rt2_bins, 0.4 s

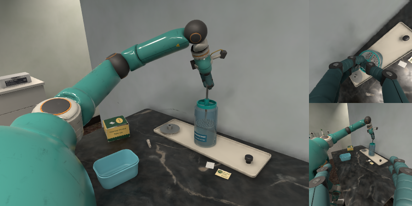R 430 -216 360, 1 98 -22, 100 0 2, 126, tips 0 -75 146, 12 74 147, -12 74 147. L 607 430 265, 39 30 -87, -20 -89 -41, 0, tips 0 8 145, 12 1 144, -12 -9 146. Base. Camera 217 -264 508, 22 90 -37, 96 -26 -6

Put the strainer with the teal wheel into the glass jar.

0 128 128 128 128 128 128 0 128 128 128 128 128 128 128 128 128 127 129 74 128 128 128 255 128 128 128 128 128 128 128 128 128 128 128 128
